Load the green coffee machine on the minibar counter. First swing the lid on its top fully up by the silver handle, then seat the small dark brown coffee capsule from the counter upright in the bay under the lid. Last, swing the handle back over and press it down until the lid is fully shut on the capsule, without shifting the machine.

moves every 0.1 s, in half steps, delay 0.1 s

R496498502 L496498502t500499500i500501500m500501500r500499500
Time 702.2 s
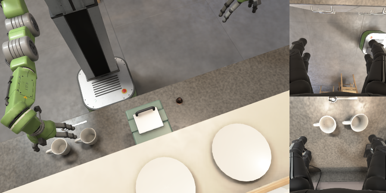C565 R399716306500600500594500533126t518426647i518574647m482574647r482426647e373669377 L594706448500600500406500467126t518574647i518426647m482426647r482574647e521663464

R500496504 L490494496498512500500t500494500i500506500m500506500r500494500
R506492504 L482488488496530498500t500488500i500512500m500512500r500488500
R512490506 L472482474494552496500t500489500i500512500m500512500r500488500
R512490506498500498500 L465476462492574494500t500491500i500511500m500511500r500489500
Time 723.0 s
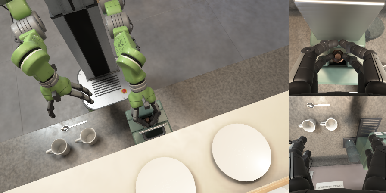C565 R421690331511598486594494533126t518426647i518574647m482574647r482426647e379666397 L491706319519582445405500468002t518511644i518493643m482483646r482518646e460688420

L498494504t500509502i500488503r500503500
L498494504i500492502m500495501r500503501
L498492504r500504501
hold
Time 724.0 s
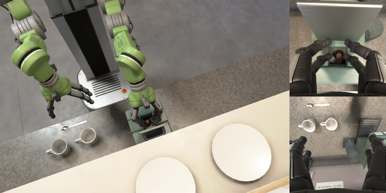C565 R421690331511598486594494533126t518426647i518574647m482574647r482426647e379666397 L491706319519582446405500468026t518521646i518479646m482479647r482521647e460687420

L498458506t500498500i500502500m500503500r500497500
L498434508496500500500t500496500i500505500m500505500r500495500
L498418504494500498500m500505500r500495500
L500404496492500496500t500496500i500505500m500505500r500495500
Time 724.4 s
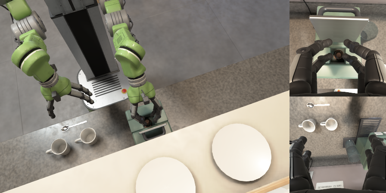C565 R421690331511598486594494533126t518426647i518574647m482574647r482426647e379666397 L491696319519581444405500468021t518519646i518482647m482482647r482518647e460684420

L504400484490500496500t500496500i500505500m500505500r500495500
L515426456492500498500t500496500i500505500m500505500r500495500
L525460430494500498500t500496501i500505500m500505500r500495500
L527494422t500496501i500505500m500505500r500494500
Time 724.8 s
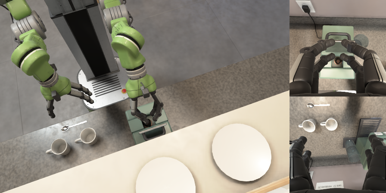C565 R421689331511598486594494533126t518426647i518574647m482574647r482426647e379666397 L494679310521577440405500468010t518514646i518488647m482488647r482512647e462669412

L523514428t500496500i500505500m500505500r500494500
L519528442t500494500i500505500m500505500r500494500
L515534456t500494500i500505500m500505500r500495500
L512536468t500495500i500504500
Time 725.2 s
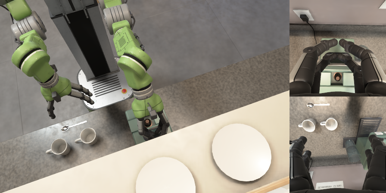C565 R421690330511598486594494533126t518426647i518574647m482574647r482426647e379666397 L498683298521577440405500468000t518508647i518493647m482492647r482507647e464663406

L508532476t500496498i500507497m500508497r500492497
L504524490t500493497i500511496m500512495r500489495
L498514504t500496498i500507497m500508497r500493497
L494502518r500493497
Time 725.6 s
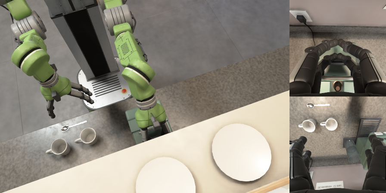C565 R421690331511598486594494533126t518426647i518574647m482574647r482426647e379666397 L500688294521577439405500468000t518506647i518494647m482494647r482506647e465662403

L490492528
L485488540498500500500
L481488548496500500500m500507497
L479494558492500498500r500494497
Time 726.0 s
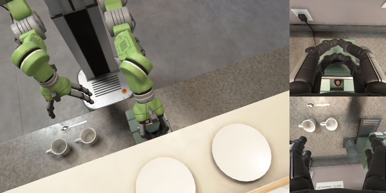C565 R421690331511598487594494533126t518426647i518574647m482574647r482426647e379666397 L497685300521575437405500468000t518507647i518494647m482494647r482506647e464669408

L477502564488500496500m500506497
L477510564484500494500t500497498
L477514562480500492500i500505497r500494497
L477524560478500492500
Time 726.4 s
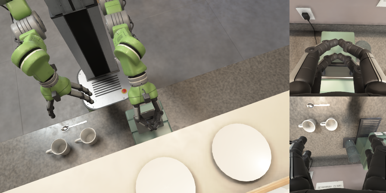C565 R421690331511598487594494533126t518426647i518574647m482574647r482426647e379666397 L493686313524566429405500468000t518507647i518495647m482494647r482506647e460686420

L479530556478500494500i500505498
L483530546480500494500r500495497
L488528534484500494500i500505498m500505497
L490526522490500496500
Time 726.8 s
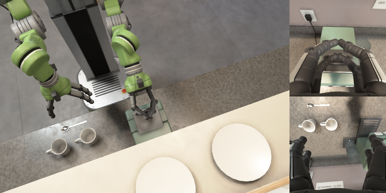C565 R421689331511598487594494533126t518426647i518574647m482574647r482426647e379666397 L490691321527556421405500468000t518507646i518494647m482494647r482506647e457699430

L494522514
L496518510i500504498
L496518508t500497498
L498520506r500495498
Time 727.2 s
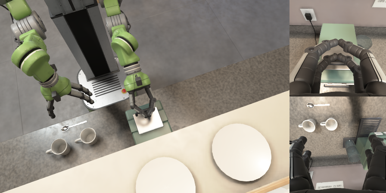C565 R421690331511598487594494533126t518426647i518574647m482574647r482426647e379666397 L489696324528553420405500468000t518507646i518494646m482494646r482506646e455706436

L498526506m500504498
L498534504t500498499
L498538502r500496498
L500536502
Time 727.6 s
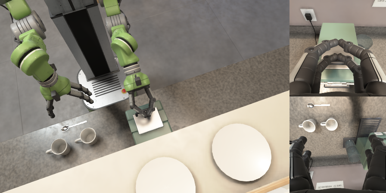C565 R420689331511598486594494533126t518426647i518574647m482574647r482426647e379666397 L489697324528551419405501468000t518507646i518495646m482494646r482506646e454707437

hold
Lm500504498
L500536502
L500534502i500503498m500503498r500497498
L500520504t500504500i500496500m500495500r500504500
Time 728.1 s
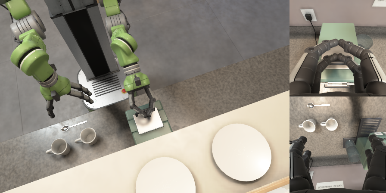C565 R420690331511598486594494533126t518426647i518574647m482574647r482426647e379666397 L489697324528551419405502468000t518507646i518495646m482494646r482506646e454707436

L498502506t500516501i500483501m500482501r500518501
L496478512t500524500i500475501m500473501r500527501
L494454522504500504500t500520500i500477501m500472502r500526501
L489442538510500506500i500486500m500481501r500517500
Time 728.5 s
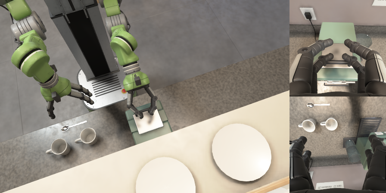C565 R421690330511598487594494533126t518426647i518574647m482574647r482426647e379666397 L489695325527554420405500468031t518525647i518478647m482477646r482524647e455706436

L483448552518500506500t500503500m500494500r500505500
L477458560524500508500m500501500
L475464560526500508500t500499500i500500499r500498500
L479466558524500508500i500501500r500498500
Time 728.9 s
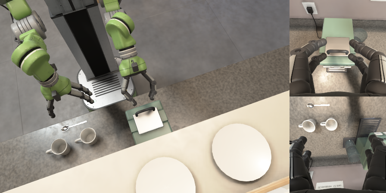C565 R421689331511598486594494533126t518426647i518574647m482574647r482426647e379666397 L485684337524566429405500468047t518531646i518469647m482467647r482533647e455696435

L481470554522500508500i500501500m500502500
L485476544518498506500r500498500
L488482530514500504500
L494490516508500502500t500499500m500501500
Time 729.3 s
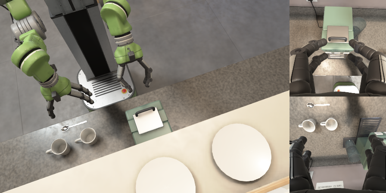C565 R421690331511598486594494533126t518426647i518574647m482574647r482426647e379666397 L482680346521576438405500468045t518531646i518469647m482469647r482531647e454689436

hold
hold
hold
L498500502
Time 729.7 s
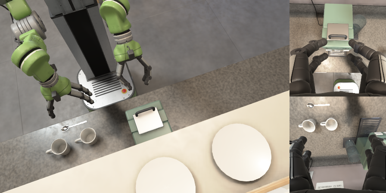C565 R421690331511598486594494533126t518426647i518574647m482574647r482426647e379666397 L482679346521577439405500468044t518530646i518470647m482469647r482531647e455688435

hold
L498500502
L500502502
hold
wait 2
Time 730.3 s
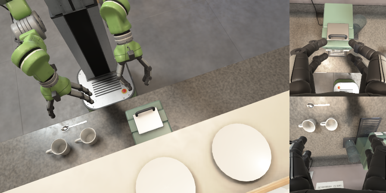C565 R421690331511598486594494533126t518426647i518574647m482574647r482426647e379666397 L482680346521577439405500468044t518530646i518470647m482469647r482531647e455688435

hold
L498498504
hold
hold
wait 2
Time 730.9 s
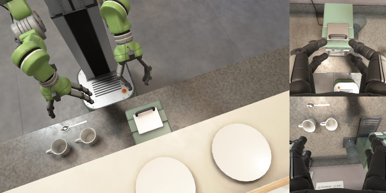C565 R421690331511598486594494533126t518426647i518574647m482574647r482426647e379666397 L482680346521576439405500468044t518530646i518470647m482469647r482531647e455688436

hold
hold
hold
hold
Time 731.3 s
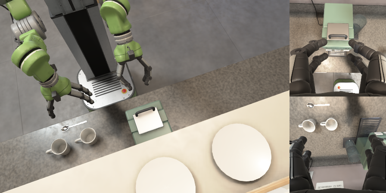C565 R421690331511598486594494533126t518426647i518574647m482574647r482426647e379666397 L482680346521577439405500468044t518530646i518470647m482469647r482531647e455688436

hold
hold
hold
hold
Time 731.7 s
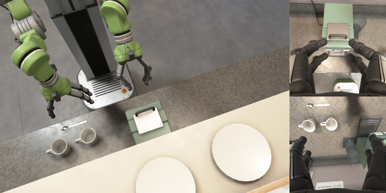C565 R421690331511598486594494533126t518426647i518574647m482574647r482426647e379666397 L482680346521577439405500468044t518530646i518470647m482469647r482531647e455688436

done
